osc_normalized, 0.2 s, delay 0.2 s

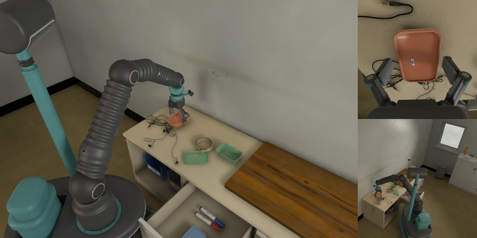R 400 514 435, 0 0 -100, 62 -79 0, 96. Camera 399 -596 1282, 0 79 -61, 100 -4 -4

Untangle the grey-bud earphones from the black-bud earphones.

[0.004, -0.004, 0.000, 0.000, 0.000, 0.000, -0.49]
